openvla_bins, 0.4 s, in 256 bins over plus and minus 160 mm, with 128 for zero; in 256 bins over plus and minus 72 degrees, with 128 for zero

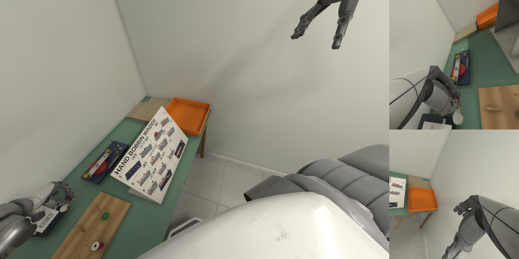R 373 -283 404, 0 66 75, -45 -68 59, 104, tips 9 -10 133, 25 112 135, 7 113 135, -11 113 131. L -544 295 556, 0 66 75, 21 74 -64, 6, tips 17 -39 134, 26 -58 135, 7 -63 135, -11 -46 60. Base. Camera 735, 0 -65 -76

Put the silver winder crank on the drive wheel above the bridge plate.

128 128 128 128 128 128 255 128 128 128 128 128 128 128 128 128 128 128 128 128 77 179 128 128 128 0 128 128 128 128 129 128 128 128 128 128 128 128 128 128 128
